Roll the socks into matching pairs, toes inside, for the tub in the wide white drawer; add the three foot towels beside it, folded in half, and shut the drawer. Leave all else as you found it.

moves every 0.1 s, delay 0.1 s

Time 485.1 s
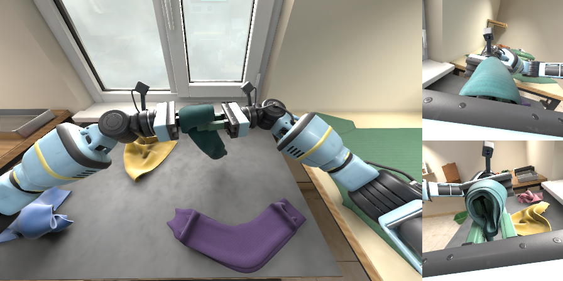C543 R488554330402501481481500598023e592570284 L496546331598495520520500402003e385568272 E500543

R500497498500499501490
R500497499500499501491
R500497499500499501491
R500497499501499501492
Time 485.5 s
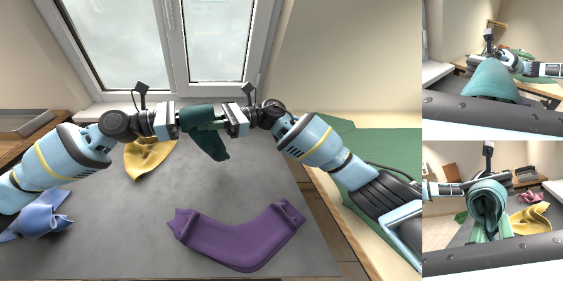C543 R488554330402501480480501598017e592570284 L496545331598495521521500402003e385568272 E500543

R500497499501499501492
R500497499500500501492
hold
hold
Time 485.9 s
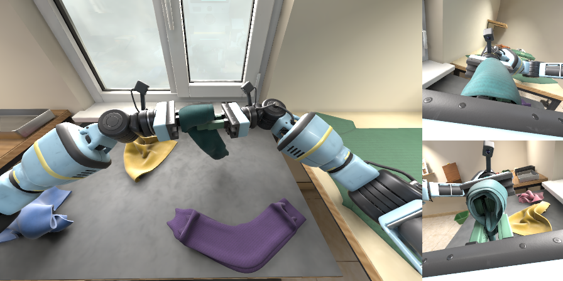C543 R488554329402501480480501598015e592570284 L496545331598495521521500402003e385568272 E500543

hold
R500498500501499501500
hold
hold
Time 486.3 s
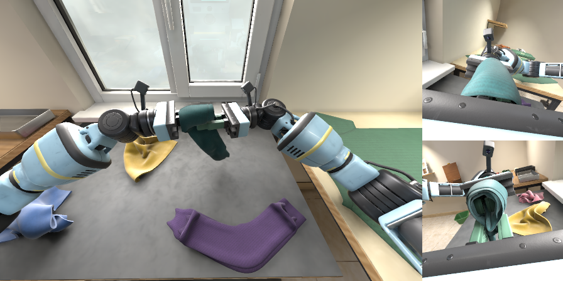C543 R488554330402501480480500598015e592570284 L496545331598495521521500402003e385568272 E500543

hold
hold
hold
hold
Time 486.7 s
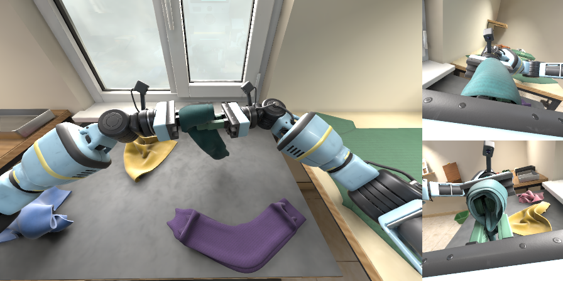C543 R488554330402501480480500598015e592570284 L496545332598495521521500402003e385568272 E500543

hold
hold
hold
hold
L500503500499500500506
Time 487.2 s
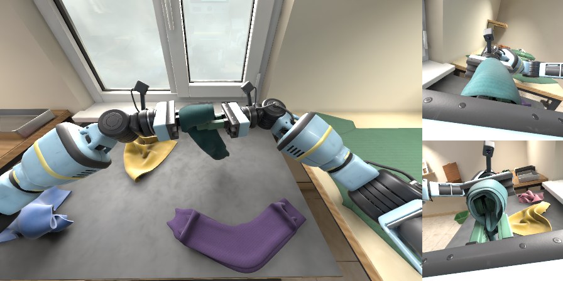C543 R488554330402501480480500598015e592570284 L496545332598495521521500402003e385568272 E500543

L500502500
L500502500
L500501500
L500500500
